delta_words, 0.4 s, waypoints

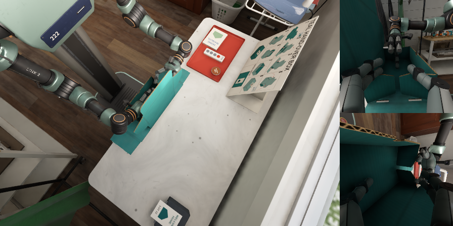R -131 787 299, 47 57 67, 32 -82 47, 104, tips 0 -60 146, 12 61 147, -12 61 147. L -79 765 378, -56 8 -83, -82 13 56, 53, tips 0 33 145, 12 -37 146, -12 -38 147. Base. Camera 853, -4 96 28, 100 4 0

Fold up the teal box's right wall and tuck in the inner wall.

R left 5 up 20 near 5 tipaway 0 open 22t500477493i500501500m500501500 L down 10 tipaway 1 open 7t500506501i500500500m500500500 B500500500
